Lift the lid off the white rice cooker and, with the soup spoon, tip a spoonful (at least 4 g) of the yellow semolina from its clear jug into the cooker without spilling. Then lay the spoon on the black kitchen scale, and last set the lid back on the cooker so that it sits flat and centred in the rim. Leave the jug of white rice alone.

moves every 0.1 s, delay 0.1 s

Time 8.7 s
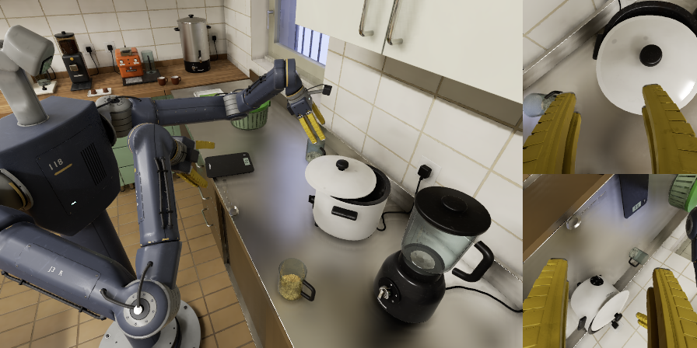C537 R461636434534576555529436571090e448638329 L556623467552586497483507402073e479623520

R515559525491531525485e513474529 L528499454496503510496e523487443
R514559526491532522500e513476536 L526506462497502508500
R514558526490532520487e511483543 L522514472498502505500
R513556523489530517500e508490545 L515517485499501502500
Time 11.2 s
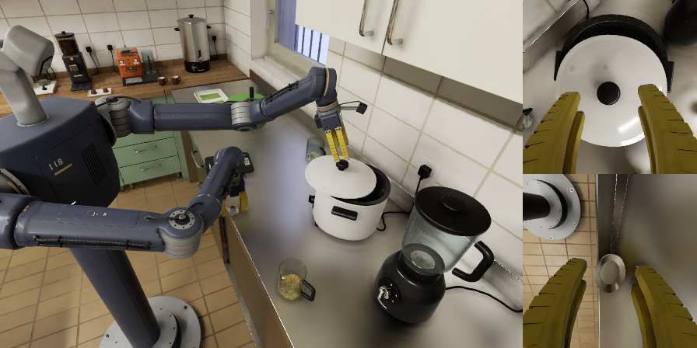C537 R475700453500600500595500532059e452638370 L569629449540591492479500402070e487621497

R500505500
R500505500
R500505500
R500506500
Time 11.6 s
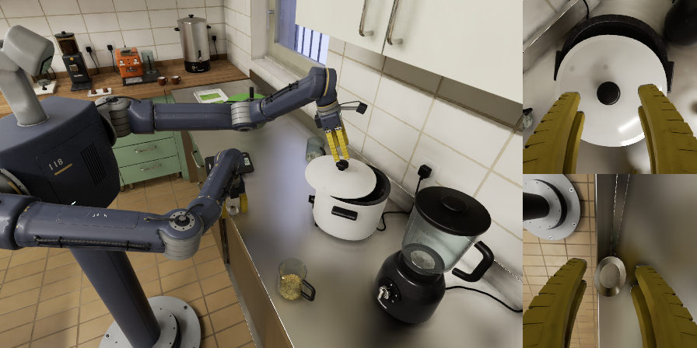C537 R475702453500600500595500532059e452639370 L569629449540591492479500402070e487621497

R500500500
hold
hold
R499500500
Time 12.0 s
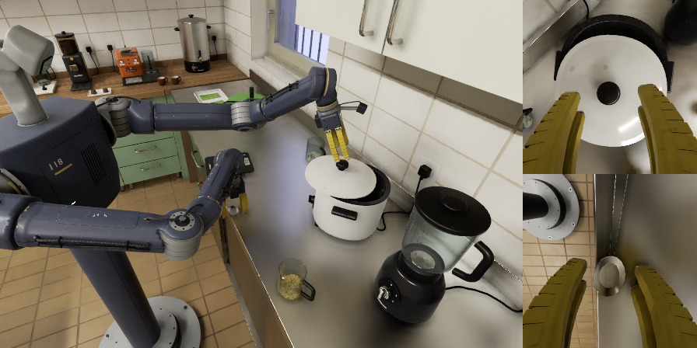C537 R475702453500600500595500532059e452639370 L569629449540591492479500402070e487621497

hold
hold
R500500500500500500471
hold
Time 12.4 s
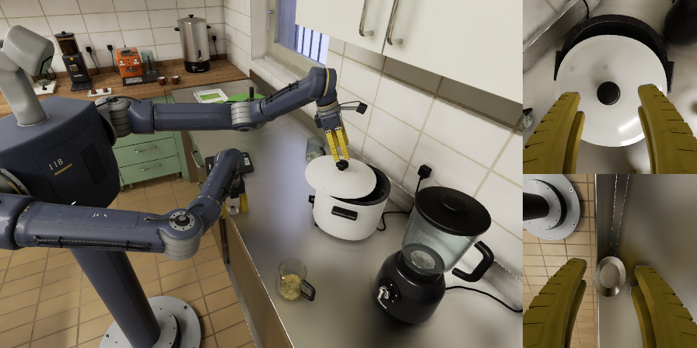C537 R475702453500600500595500532059e452639370 L569629449540591492479500402070e487621497

hold
hold
hold
hold
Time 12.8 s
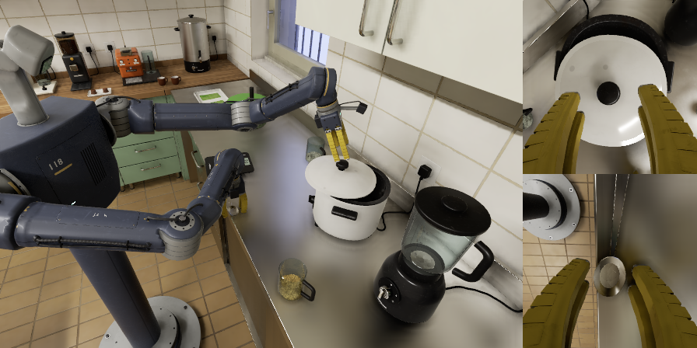C537 R475702453500600500595500532040e452639370 L569629449540591492479500402070e487621497

hold
hold
hold
R500501500500500500495
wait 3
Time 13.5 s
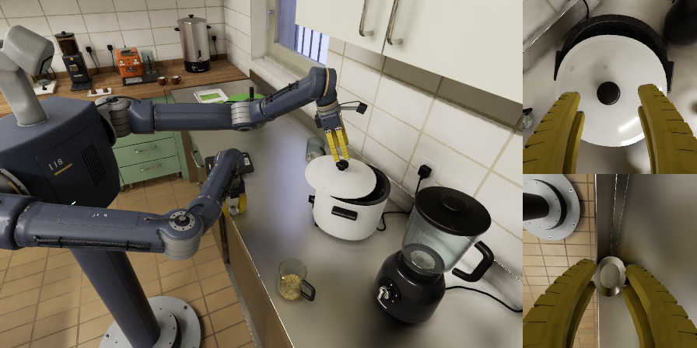C537 R475702453500600500595500532035e452639370 L569629449540591492479500402070e487621497

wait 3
L503504500500500500497
L506510500500500500492
L511518499
L514523499
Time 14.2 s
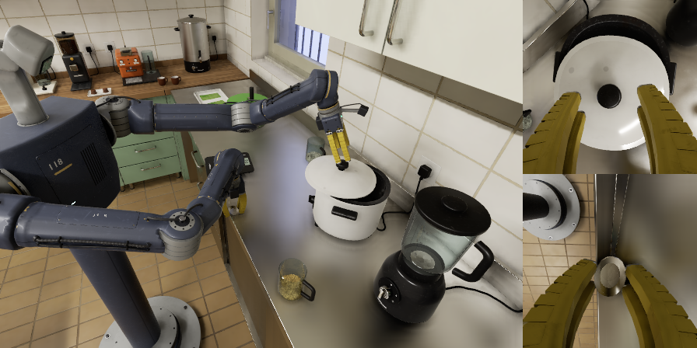C537 R475702453500600500595500532035e452639370 L571633449540591492479500402063e487623496

L513524499
L510520500
L506513499
L504508499
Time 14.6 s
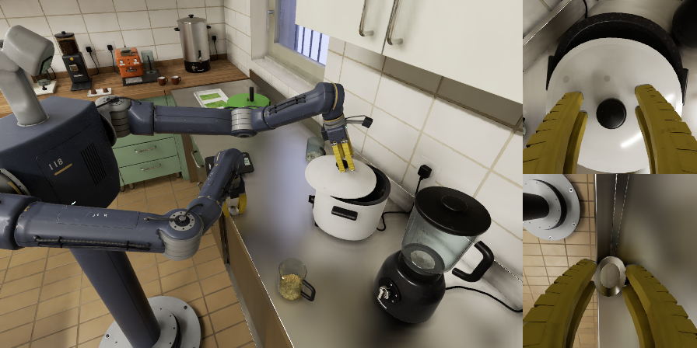C537 R475702453500600500595500532035e452639370 L575641449539592492479500402063e487627493

hold
hold
hold
L500500500500500500460
L500500500500500500460
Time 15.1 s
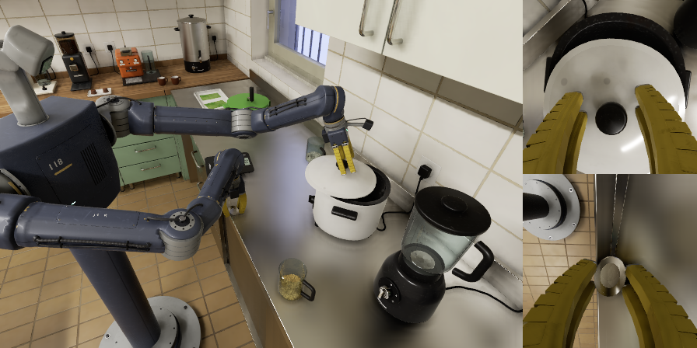C537 R475702453500600500595500532035e452639370 L576642449540591492479500402063e487627493

L500500500500500500460
hold
L500500500500500500460
L500500500500500500460
L500501500500500500490
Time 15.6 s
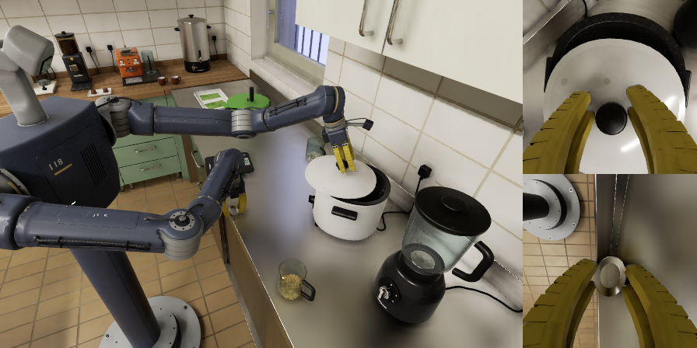C537 R475702453500600500595500532035e452639370 L576642449540591492479500402042e487627493

L500501500500500500490
L500502500500500500490
L500502500500500500490
hold
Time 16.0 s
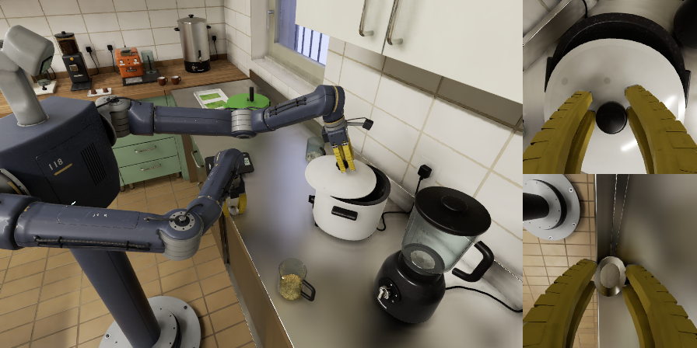C537 R475702453500600500595500532035e452639370 L576641449540591492479501402040e487627493

hold
hold
hold
hold
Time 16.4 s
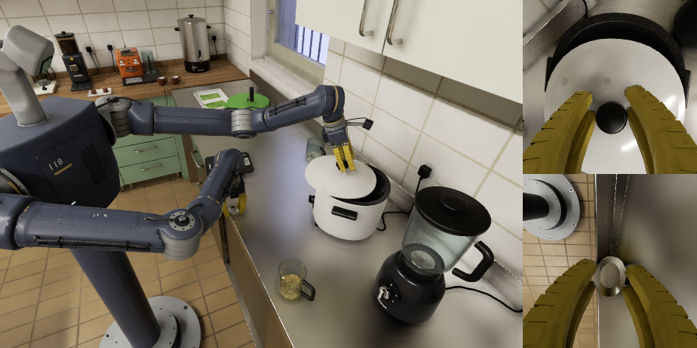C537 R475702453500600500595500532035e452639370 L576641449540591492479501402039e487627493

L500498500
L500494500
L498484502
L494477507500499500500
L484480521500497500500
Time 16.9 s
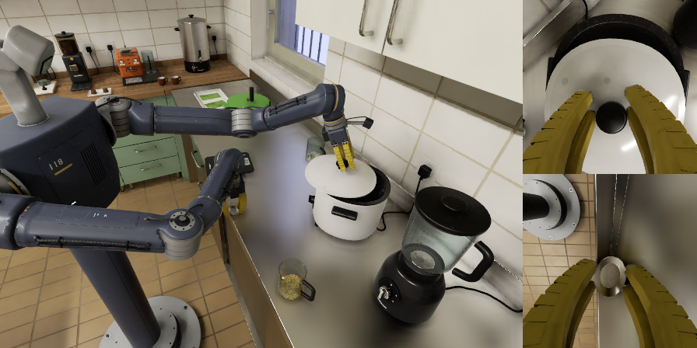C537 R475702453500600500595500532035e452639370 L575639449540591492479500402039e487626493

L473489535500496501500
L467495545500495501500
L465498546500495501500
L465500545500495501500
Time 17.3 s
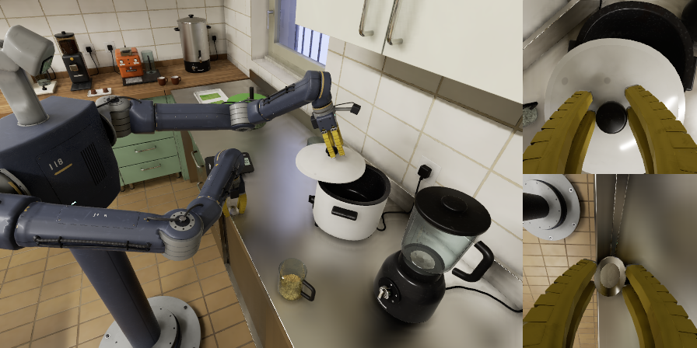C537 R475702453500600500595500532035e452639370 L566634461541591494484501401039e483626508

L465501545500495501500
L465503545500495501500
L465509544500495501500e470504548
L468518542500495501500e468510544
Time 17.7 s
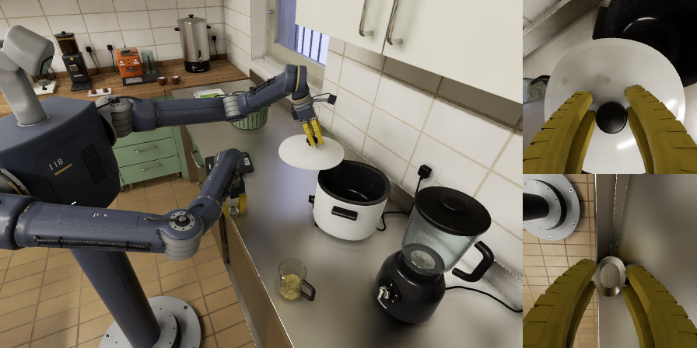C537 R475702453500600500595500532035e452639370 L552634479541591497491501400039e473627530

L471528538500495501500
L477538530500496501500
L483546522500496501500
L489552514
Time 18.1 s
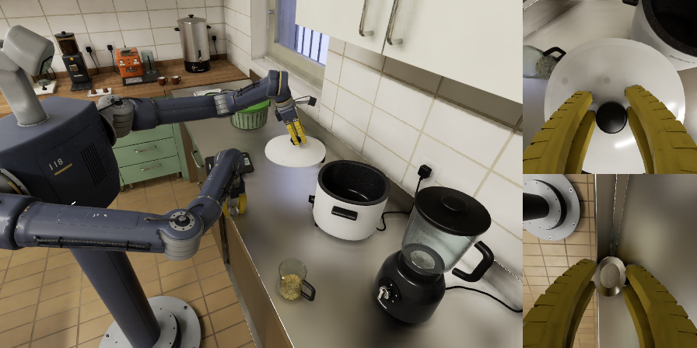C537 R475702453500600500595500532035e452639370 L539648496542591500498500400039e457635549

L493554509500498501500
L496555505e483528504
L497554503500499501500
L497550503
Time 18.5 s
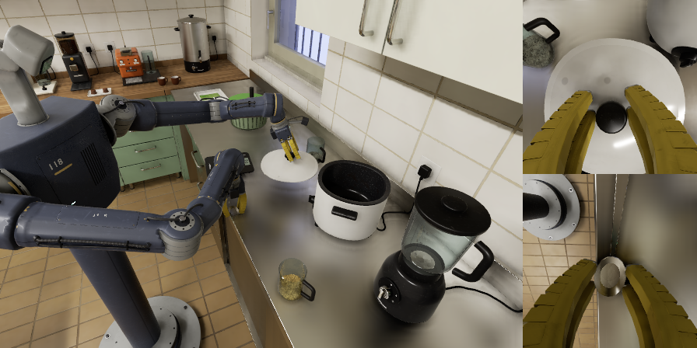C537 R475702453500600500595500532035e452639370 L537668499541591501501500400039e451643552

L497542503
L498529502
L499518500
L500509500
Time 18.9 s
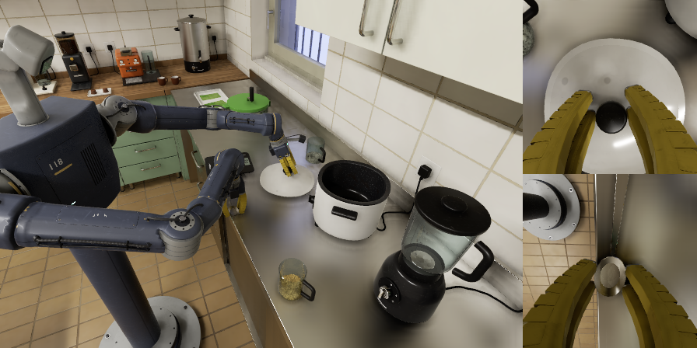C537 R475702453500600500595500532035e452639370 L536686500541591501502500400039e446651552

L500505500
hold
hold
L500501500500500500500
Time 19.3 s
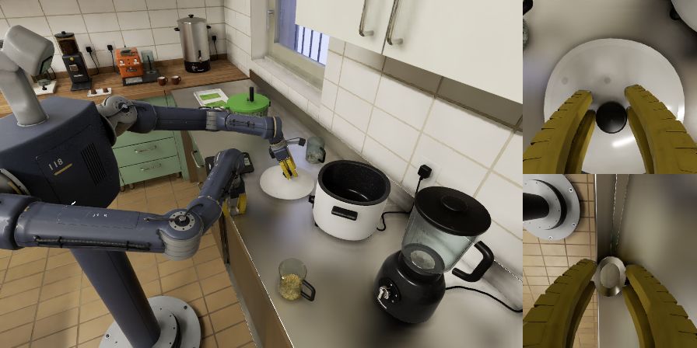C537 R475702453500600500595500532035e452639370 L536689500540592501502500400039e446652552

Le500493503
Le501483507
Le502476509
Le502476509
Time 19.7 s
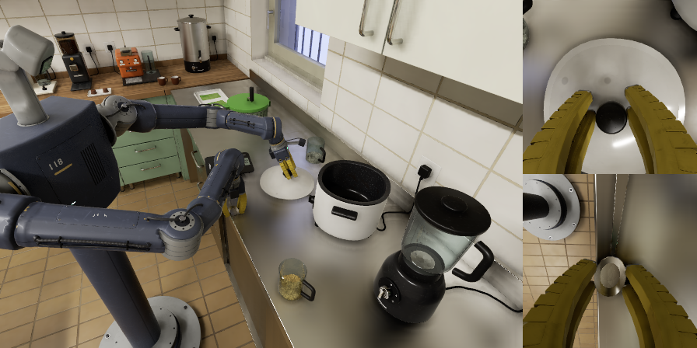C537 R475702453500600500595500532035e452639370 L536689500540591501502501400039e446649553

Le502477508
Le503478506
Le503478505
Le503479504
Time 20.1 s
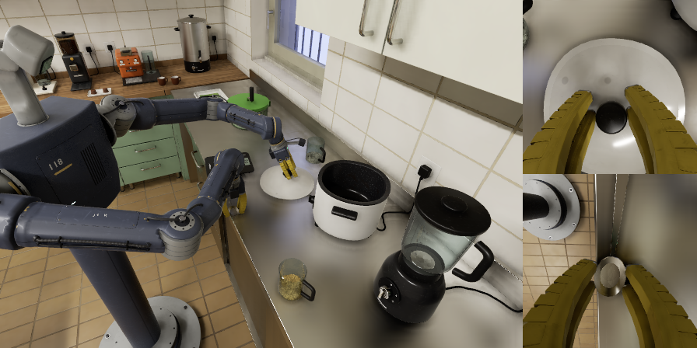C537 R475702453500600500595500532035e452639370 L536689500540591501502500400039e447640556

Le503480504
Le503481503
Le503482502
Le503483502
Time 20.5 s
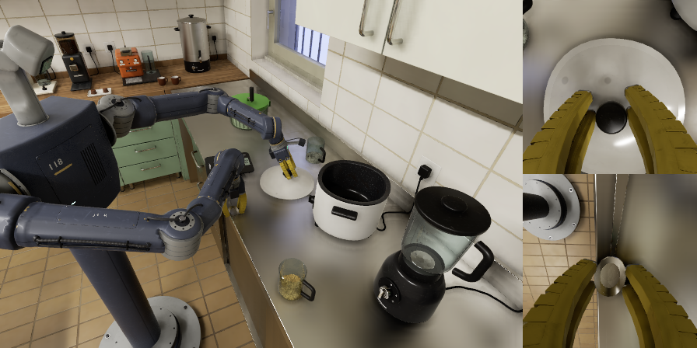C537 R475702453500600500595500532035e452639370 L536689500540591501502500400039e449630558

Le503483501
Le503483501
hold
hold
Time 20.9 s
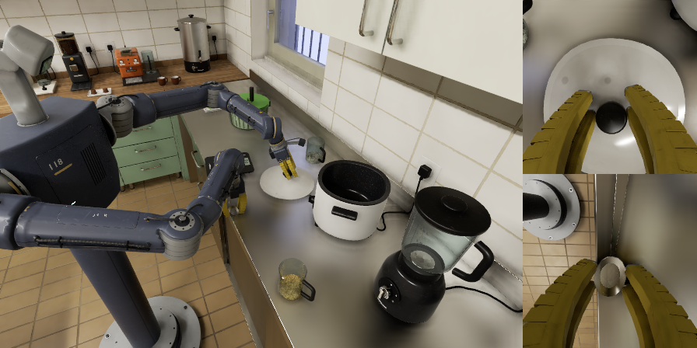C537 R475702453500600500595500532035e452639370 L536689500540591501502500400039e450624558

hold
L500499500
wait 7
R500496500 L500499500500500500523
R500491500 L500500500
